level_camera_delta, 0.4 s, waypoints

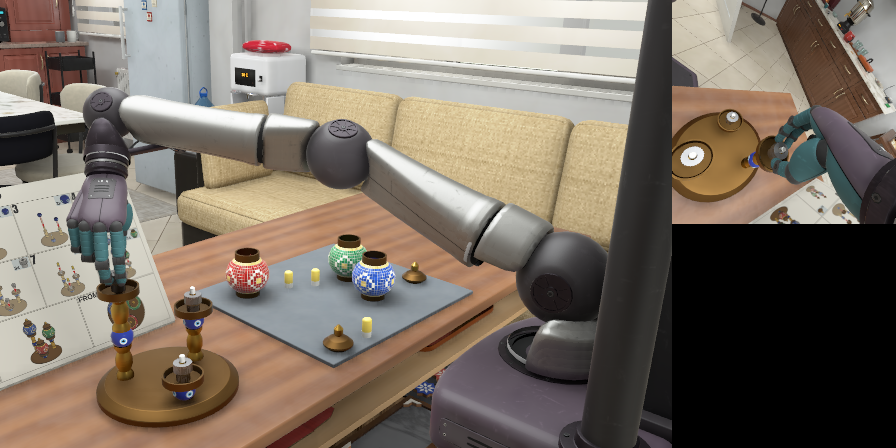R -304 376 899, 0 100 1, 11 1 -99, 21, tips 15 27 124, 24 64 125, 6 63 126, -10 41 66, -21 39 60. Base. Camera 566, 1 31 95, 100 -2 0

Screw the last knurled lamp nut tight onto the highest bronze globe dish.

R500501501500532500482t502519494i498492497m500491496r500500497l500500497 B500500500
